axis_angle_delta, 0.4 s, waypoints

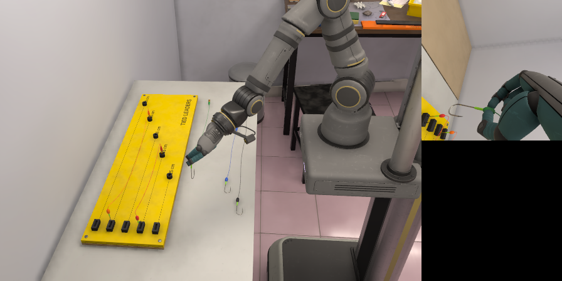R 482 237 228, 67 7 -74, 25 91 32, 0, tips 15 30 90, 16 47 91, 5 38 54. Base. Camera 323 1019 935, 10 -77 -63, -99 -10 -4

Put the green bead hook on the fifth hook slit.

position: 0.4 0.0 -0.1; rotation: 0.02 1.00 0.00 0.2; gripper: 0.0; thumb: 0.0 0.4 -0.1; index: 0.1 -0.4 -0.2; middle: 0.0 0.0 -0.1
base: 8.6 0.0 0.0
